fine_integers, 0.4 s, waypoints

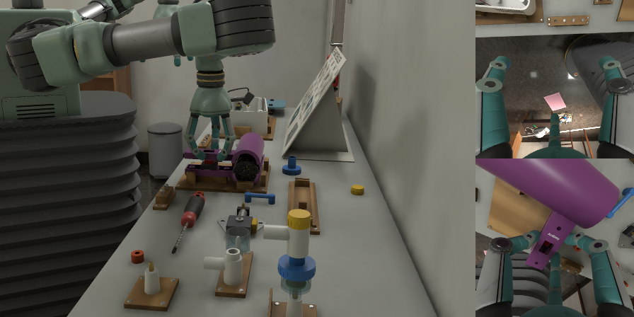R 372 -163 80, 1 0 -100, -47 -88 -1, 39, tips 0 -34 147, 20 13 147, -21 13 146. L 382 243 244, 0 0 -100, 0 -100 0, 142, tips 0 82 147, 71 -41 147, -71 -41 147. Base. Camera 47 -1136 396, 35 88 -31, 93 -37 1
37186,-16280,8000,-30432,7569,-212,3907,0,-3378,14683,2037,1336,14658,-2055,1327,14598,38174,24350,24400,31406,6,-32,14210,0,8202,14656,7110,-4104,14653,-7110,-4102,14653,0,0,0

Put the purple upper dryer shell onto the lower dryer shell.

37195,-16245,7106,-30422,7563,-229,2411,0,-2205,14317,1635,586,14389,-1645,659,14356,38165,24339,24404,31409,4,-16,14210,0,8202,14656,7110,-4104,14653,-7110,-4102,14653,3,-5,4
